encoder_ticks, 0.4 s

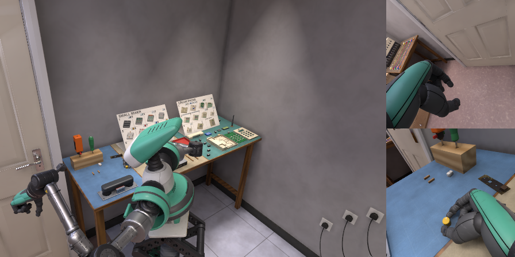R joints 118 136 -116 123 119 -49 3, 332 -393 13, 13 74 -66, 97 -23 -7, 9, tips 16 28 125, 17 60 125, 6 44 67, -10 42 60, -21 41 54. L joints 122 77 -70 107 93 -93 22, 471 330 292, 0 0 -100, -99 17 0, 15, tips 15 -26 124, 15 -68 125, 6 -44 74, -9 -40 66, -21 -39 60. Torso joints 192. Base. Camera -113 1024 1065, 2 -89 -45, -99 -6 8
3395,3598,725,3452,3398,1485,2085,9,16,28,125,17,60,125,6,44,67,-10,42,60,-21,41,54,3433,2918,1251,3266,3104,994,2301,15,15,-26,124,15,-68,125,6,-44,74,-9,-40,66,-21,-39,60,192,0,0,2048

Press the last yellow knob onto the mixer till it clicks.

3406,3600,720,3449,3396,1477,2088,17,15,25,125,14,73,125,6,43,72,-10,40,65,-21,39,61,3434,2915,1252,3263,3104,992,2301,14,15,-25,124,15,-68,125,6,-44,74,-9,-40,66,-21,-39,60,191,0,0,2048
